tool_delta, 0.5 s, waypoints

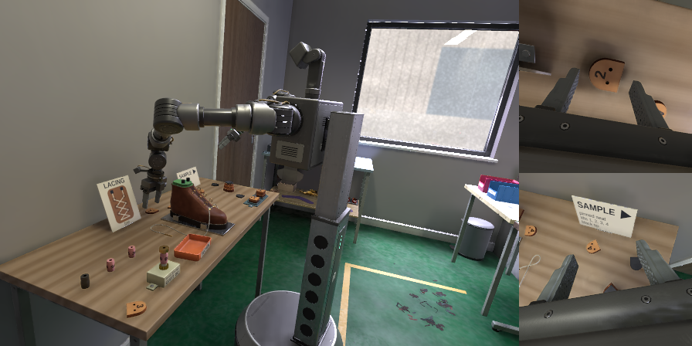R -193 287 1585, -66 74 -11, -16 0 99, 76. L -437 499 1182, -16 98 7, 37 0 93, 66. Base. Camera 544, 2 26 97, 100 -9 0

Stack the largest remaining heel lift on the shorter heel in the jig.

R500500500 L499500529500500500500 B500500500
